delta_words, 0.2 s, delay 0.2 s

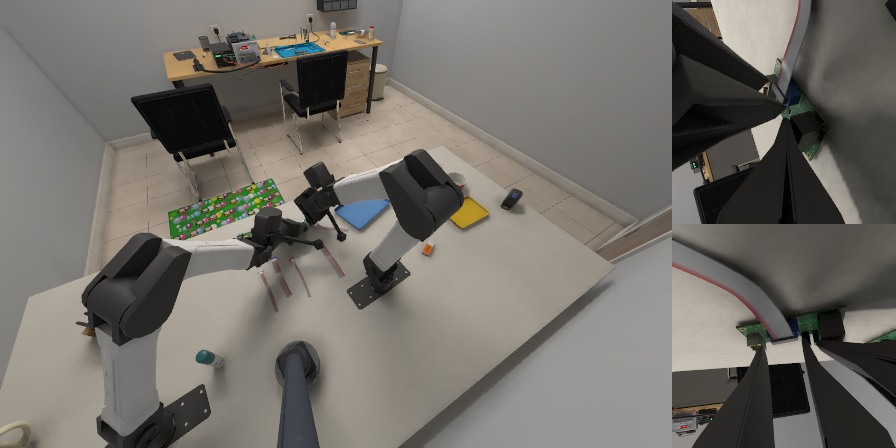R -85 610 494, -54 75 38, -58 0 -82, 25. L -109 613 472, 23 49 84, -30 86 -42, 0. Camera 638, 0 79 61, 100 0 0

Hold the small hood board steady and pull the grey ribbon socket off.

R left 1 down 2 near 1 tipaway 0 close 7 L right 0 tipaway 0
